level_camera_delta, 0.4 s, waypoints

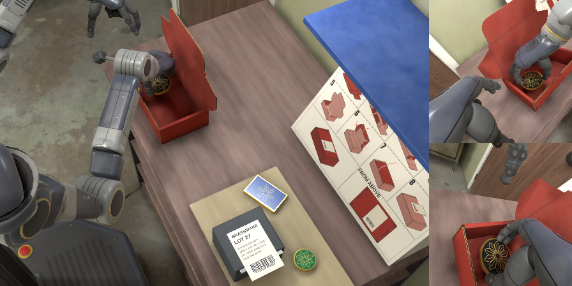R -154 1059 873, 2 100 4, 29 -5 95, 60, tips 15 9 124, 23 82 125, 6 85 125, -10 43 56, -22 42 51. L -263 972 968, 3 97 -25, -99 0 -12, 96, tips 15 12 123, 23 -106 124, 6 -106 125, -10 -40 66, -22 -39 59. Base. Camera 1878, 0 84 54, 100 0 0

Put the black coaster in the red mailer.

R505535502501501500485t502521497i499491499m500488498r499500500l500500500 L500500499500500500500t500500501i500500500m500500500r500500500l500500499 B500500500
